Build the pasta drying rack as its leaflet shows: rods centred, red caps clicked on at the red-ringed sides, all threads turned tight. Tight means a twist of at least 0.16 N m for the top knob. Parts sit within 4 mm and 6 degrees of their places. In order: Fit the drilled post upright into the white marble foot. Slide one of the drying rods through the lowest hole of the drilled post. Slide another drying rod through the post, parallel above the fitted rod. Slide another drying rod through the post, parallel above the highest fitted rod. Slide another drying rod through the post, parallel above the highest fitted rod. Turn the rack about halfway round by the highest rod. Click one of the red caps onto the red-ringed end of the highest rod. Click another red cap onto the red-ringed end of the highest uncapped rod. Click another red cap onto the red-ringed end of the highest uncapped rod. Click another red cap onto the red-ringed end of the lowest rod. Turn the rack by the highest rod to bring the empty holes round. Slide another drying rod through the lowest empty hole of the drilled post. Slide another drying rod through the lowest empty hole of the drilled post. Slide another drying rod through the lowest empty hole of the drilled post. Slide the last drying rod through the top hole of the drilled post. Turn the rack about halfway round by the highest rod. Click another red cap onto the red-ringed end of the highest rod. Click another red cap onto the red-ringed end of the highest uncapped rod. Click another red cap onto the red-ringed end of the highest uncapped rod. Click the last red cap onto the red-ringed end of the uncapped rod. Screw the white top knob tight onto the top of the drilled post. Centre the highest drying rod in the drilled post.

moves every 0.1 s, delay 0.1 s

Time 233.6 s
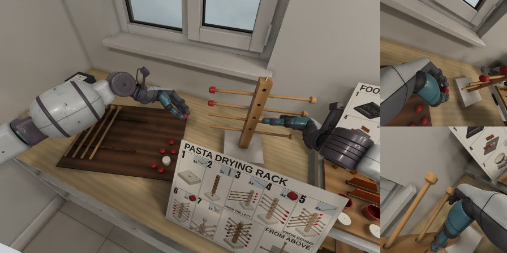C548 R580621368434538565574546549119t521486652i530630653m506630655e659573228 L494627382572554457474464411012t521460653i533427655m509427654e365595301 E517548

L510494494480483484500e495508487
L510495494480484483500e496511485
L510498494480484484500
L511499494481484485500
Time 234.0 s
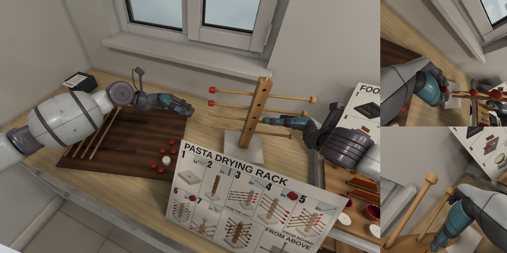C548 R580621368434538564574546549119t521486652i530630653m506630655e659573228 L498623380590525465484444418012t521460653i533427655m509427654e363598296 E517548

L516499493484487488500
L520500493489490491500
L522499495494495495500
L519500496498498498500
